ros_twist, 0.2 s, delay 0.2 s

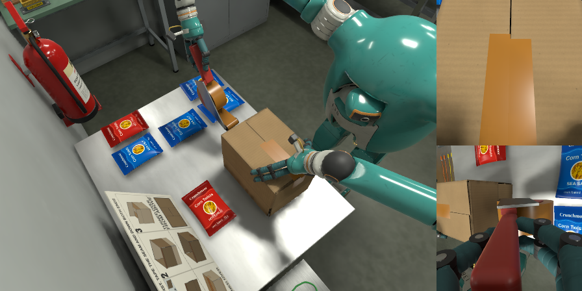R 473 -367 313, 11 56 -82, 6 -83 -55, 16, tips 0 -18 145, 12 15 146, -12 15 146. L 443 -4 203, 5 -66 -75, -100 -2 -5, 126, tips 0 102 125, 12 -102 129, -12 -103 128. Base. Camera 807 260 987, -26 -45 -86, -82 57 -4

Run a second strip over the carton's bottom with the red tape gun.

right_twist: {linear: {x: -0.028, y: 0.038, z: 0.001}, angular: {x: 0.00, y: -0.04, z: -0.04}}
right_gripper: {position: 0.001}
right_thumb: {thumb_x: 0.000, thumb_y: 0.000, thumb_z: 0.000}
right_index: {index_x: 0.000, index_y: 0.000, index_z: 0.000}
right_middle: {middle_x: 0.000, middle_y: 0.000, middle_z: 0.000}
left_twist: {linear: {x: 0.000, y: 0.000, z: 0.000}, angular: {x: 0.00, y: 0.00, z: 0.00}}
left_gripper: {position: 0.126}
left_thumb: {thumb_x: 0.000, thumb_y: 0.000, thumb_z: 0.000}
left_index: {index_x: 0.000, index_y: 0.000, index_z: 0.000}
left_middle: {middle_x: 0.000, middle_y: 0.005, middle_z: 0.000}
cmd_vel: {linear: {x: 0.000, y: 0.000}, angular: {z: 0.00}}
